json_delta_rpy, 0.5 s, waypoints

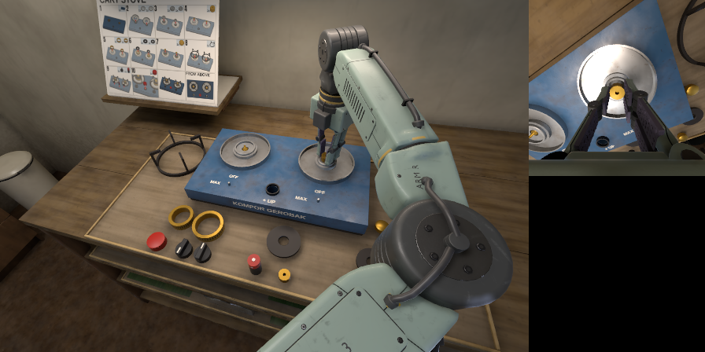R 830 126 115, 0 0 -100, -15 -99 0, 22. Base. Camera 390 -68 554, 49 46 -74, 62 -78 -8

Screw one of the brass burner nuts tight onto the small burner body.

{"arm": {"position": {"x": -0.1, "y": 0.0, "z": -1.0}, "rotation": {"roll": 0.0, "pitch": -0.1, "yaw": -60.9}, "grip": 0.11}, "base": {"forward": 0.0, "left": 0.1, "turn_left": 0.0}}
